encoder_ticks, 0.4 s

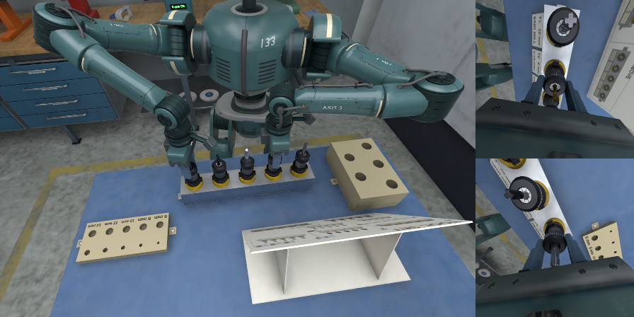R joints 121 34 -126 121 -75 63 164, 372 -133 149, 0 0 -100, 100 3 0, 41. L joints 97 39 -98 133 91 -84 -166, 302 111 148, 1 1 -100, 99 17 1, 41. Torso joints 425. Base. Camera 764 84 690, -63 -12 -77, -15 99 -3
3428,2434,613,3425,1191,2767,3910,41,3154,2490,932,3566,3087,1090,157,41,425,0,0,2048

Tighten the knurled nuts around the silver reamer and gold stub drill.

3430,2435,615,3425,1193,2769,3909,56,3155,2490,933,3566,3089,1090,157,56,425,0,0,2048
